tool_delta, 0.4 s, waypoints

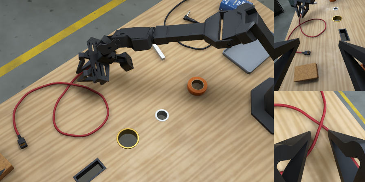R -160 943 638, -61 79 -8, -19 -5 98, 29. L -323 809 308, 62 48 63, 61 22 -76, 66. Camera 1798, 1 85 53, 100 -2 0

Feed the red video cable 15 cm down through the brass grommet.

R483498542503500507497 L500500500
